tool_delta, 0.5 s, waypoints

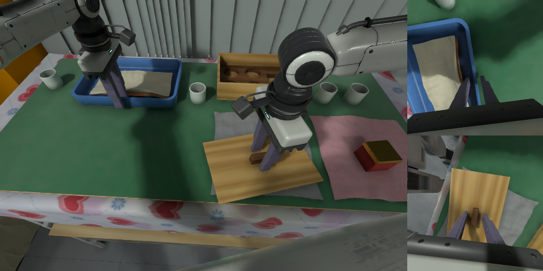R 137 415 247, 0 100 0, -21 0 98, 44. L -245 412 444, -1 100 0, -6 0 -100, 33. Base. Head -12 53. Camera 459, 0 80 60, 100 0 0

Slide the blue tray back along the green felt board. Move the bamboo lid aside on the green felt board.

R500500502500500500495 L500500502500500500495 B500500500
